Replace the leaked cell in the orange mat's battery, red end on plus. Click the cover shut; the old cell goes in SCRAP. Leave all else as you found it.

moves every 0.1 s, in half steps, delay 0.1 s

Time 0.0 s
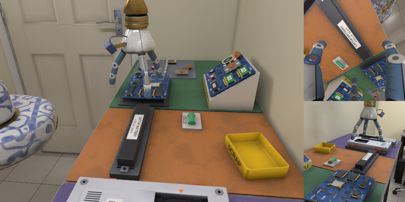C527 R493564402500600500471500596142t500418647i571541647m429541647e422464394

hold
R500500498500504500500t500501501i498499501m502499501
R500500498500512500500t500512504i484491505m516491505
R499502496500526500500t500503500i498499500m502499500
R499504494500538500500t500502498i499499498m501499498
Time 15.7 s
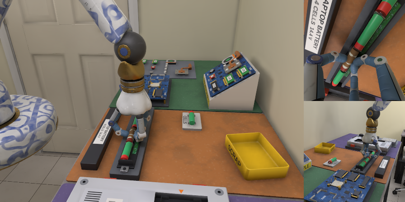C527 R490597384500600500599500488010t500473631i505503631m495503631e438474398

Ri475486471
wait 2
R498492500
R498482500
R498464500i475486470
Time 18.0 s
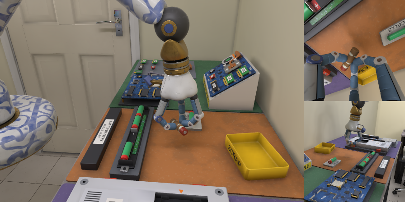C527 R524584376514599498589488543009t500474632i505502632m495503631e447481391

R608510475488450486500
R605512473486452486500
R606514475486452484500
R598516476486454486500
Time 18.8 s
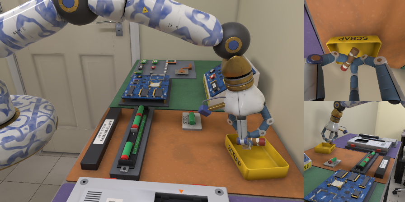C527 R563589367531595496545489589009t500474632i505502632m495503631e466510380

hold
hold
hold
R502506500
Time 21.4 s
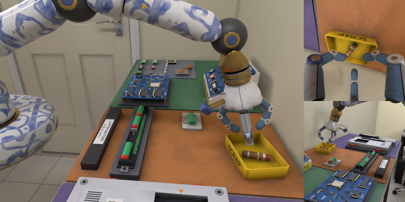C527 R561586372529596497519498598043t500470633i526515632m474515632e465506382

R455490569482426517500i502501501m498501501
R457490567484426516500t500498501
R455492569486426516500e489478524
R455494569490426516500i501501500e489482522
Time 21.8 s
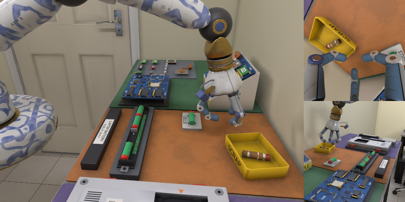C527 R551584386520598497466510594041t500471632i524514632m476514632e461499386

R455498567492426515500
R457508567492426515500
R455522567494424515500
R456534565496426515500
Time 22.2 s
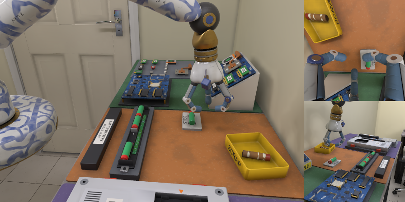C527 R541584400511599498422509562042t500471633i525515633m475514633e459496390

R460536560498432514500
R468532549499448510500
R480520531501466506500
R490508514501484504500
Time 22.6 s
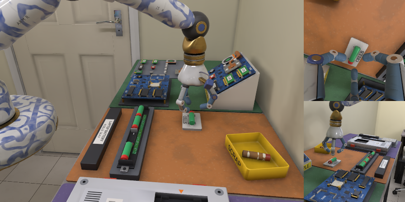C527 R533591413502600499402502519042t500471633i525515633m475514633e460497392

hold
hold
hold
hold
hold
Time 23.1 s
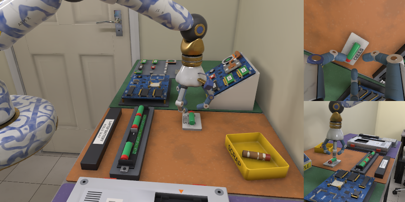C527 R531592414500600499401500512042t500471633i525515633m475514633e460498392

R500500500
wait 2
R499508496
R499518494502498500500
R499530492
R499538494
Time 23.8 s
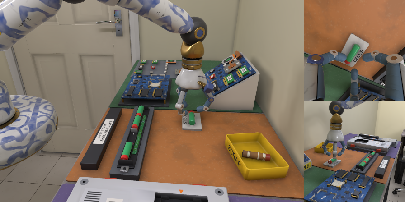C527 R531595414500600500401500511042t500471633i525515633m475514633e461499392

R499534496
R500524498
R500512500
hold
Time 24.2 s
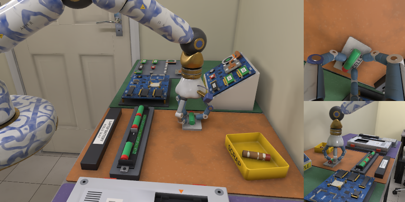C527 R531601413500600500401500511042t500471633i525515633m475514633e462501391

hold
Rt500504500i498498500m502499500
Rt500506500i496497500m504498500
hold
Rt500504500i496498500m504498500
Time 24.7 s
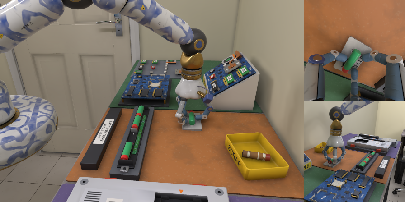C527 R531601413500600500401500511038t500474633i524514633m476514633e463502391

Rt500503500i496498500m504498500
Ri496498500m504498500
Rt500498500i496498500m504497500
Ri496498500m504497500
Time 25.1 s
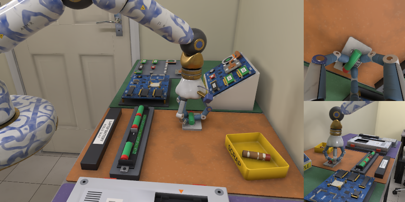C527 R531601413500600500401500511029t500477633i519511633m481511633e463502391

Ri496498500m504497500
Ri496497500m504498500
Ri496497500m505498500
Ri496497500m505498500
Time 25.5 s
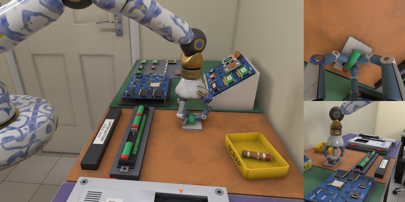C527 R531601413500600500401500511023t500475633i515509633m485508633e463502391

Ri496497500m504497500
Ri495497500m504497500
Ri495497500m505497500
Ri495497499
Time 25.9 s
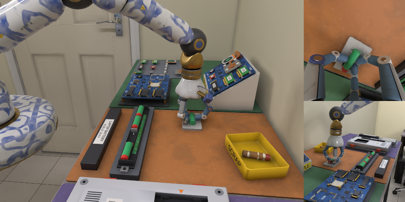C527 R531601413500600500401500511017t500475633i511506633m490506633e463502391

Ri495497499m501499499
Rt500508497i494496495m506496495
Rt500517492i484490485m516490485
Rt500524485i477485473m524485473
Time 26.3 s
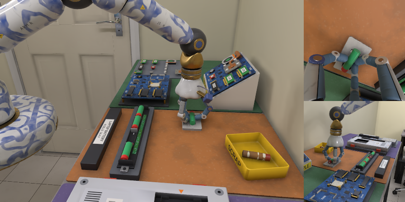C527 R531601413500600500401500511013t500475633i507505633m492505633e462501391

Rt500525482i475484469m525484469
Rt500525483i474483469m525483469
Rt500524484
hold
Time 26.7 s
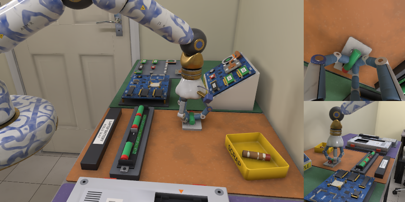C527 R531601413500600500401500511009t500479632i505506632m495506632e463502391

hold
R500490500
R500480500
R500466500
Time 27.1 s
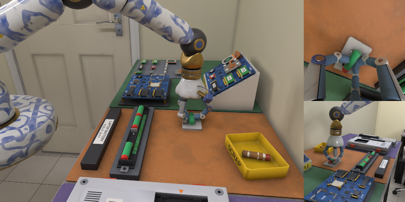C527 R531601413500600500401500511009t500479632i505507633m495507633e462501391

R500460498
R500462498
R498474500
R500486500
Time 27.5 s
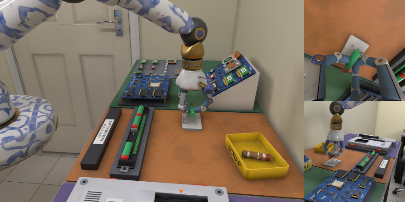C527 R531593413500600500401500511009t500479632i505507633m495507633e460498391

hold
hold
hold
R494498497500510500500
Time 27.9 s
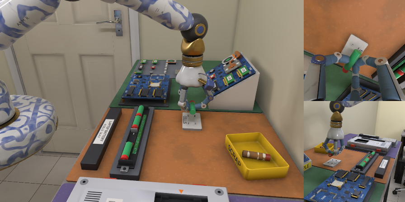C527 R531592413500600500401500511009t500479632i505507633m495507633e460497391

R489494493500524500500
R480490487500542500500
R471488482500558500500
R466484476500570500500
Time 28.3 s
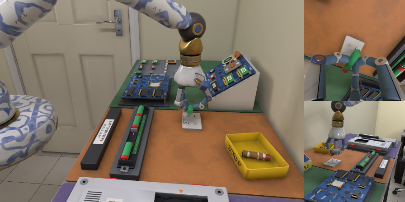C527 R529591412500600500404500527009t500479632i505507633m495507633e458495391

R464482477500574502500
R466486476500574502500
R466490476500574500500
R464494477500574500500
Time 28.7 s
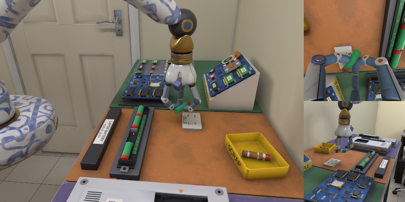C527 R522588407500600500430500572009t500479632i505507633m495507633e452487391

R464496477500574502500
R464498477500574502500e478476515
R464498477500574502500
R464498477500574500500
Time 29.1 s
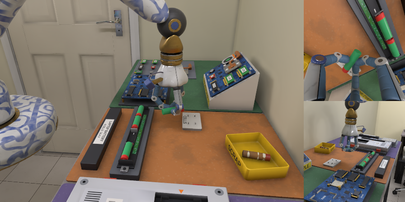C527 R515587401500600500477500597009t500479632i505507633m495507633e447481393

R466500474500574502500
R466500476500574502500
R464500475500574502500
R464498477498574500500
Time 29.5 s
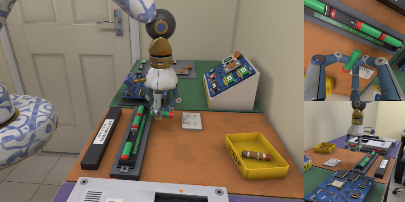C527 R507587396500600501531499595009t500479632i505507633m495507633e442477395

R466498476498576500500
R466500476500576500500
R466500474500574500500
R464500475500574502500
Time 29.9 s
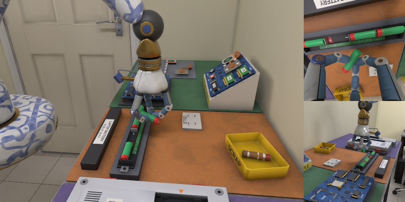C527 R500587391500600500576500565009t500479632i505507633m495507633e437473397

R466504476500574502500
R466512476500572500500
R469518478500566500500
R475516483500550500500
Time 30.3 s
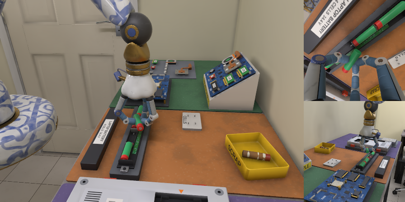C527 R493588386500600500599500517009t500479632i505507633m495507633e434471398

R484512488500532500500
R493506495500516500500
hold
R500500500
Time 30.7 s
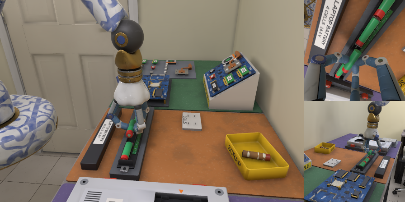C527 R489591384500600500599500490009t500479632i505507633m495507633e434471399

hold
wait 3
R500510502500502500500
R499520504
R500524502
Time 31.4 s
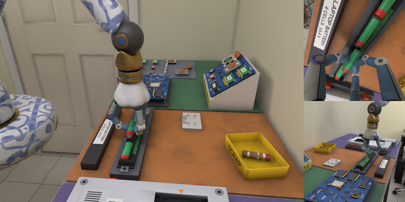C527 R489593384500600500599500489009t500479632i505507633m495507633e434471399

R500522500
R500522500
R500518500e511510509
R500510500
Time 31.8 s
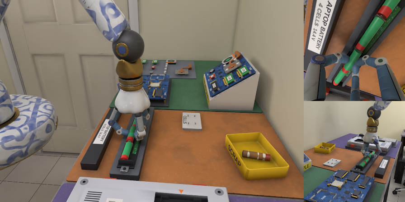C527 R489597384500600500599500489009t500479632i505507633m495507632e437473399

R500502500t500523485i475482469m525482469
Rt500516489i484487480m516487480
Rt500502498i504499495m496499495
Rt500491501i520508500m480508500
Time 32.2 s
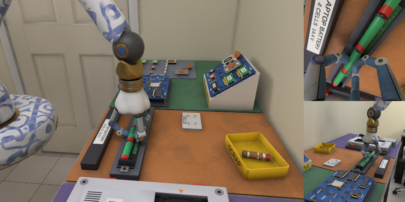C527 R489597384500600500599500489009t500479632i505507633m495507632e438474400

Rt500488502i522509501m478509501
Rt500488502i521509502m479509503
Rt500494501i510505501m490505501
Rt500499499i503501500m497501500
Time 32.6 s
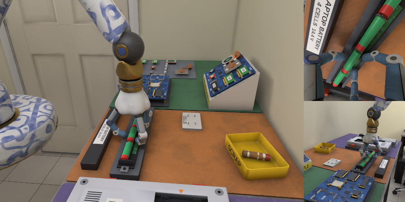C527 R489597384500600500599500489047t500467633i526515632m474515633e438474400

R498498500t500502499i497498500m503498500
R496490501t500508499i492495500m508495500
R494482499t500512500i490494500m510494500
R494478497500502500500i490494500m510494500
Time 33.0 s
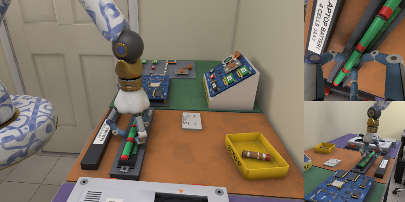C527 R489596384500600500599500489039t500471632i524513633m477514633e437474400

R494478497i496498500m505497500
R496486499t500503500i496498500m504498500
R498494500
Rt500503500m502499500
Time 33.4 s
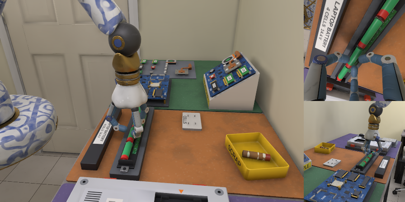C527 R487593384500600500599500488023t500480633i517509633m484509633e434471400

Rt500506500i496498500m504498500
Rt500504500i496498500m504497500
Rt500504500i496497500m504497500
Rt500504500i496498500m504498500
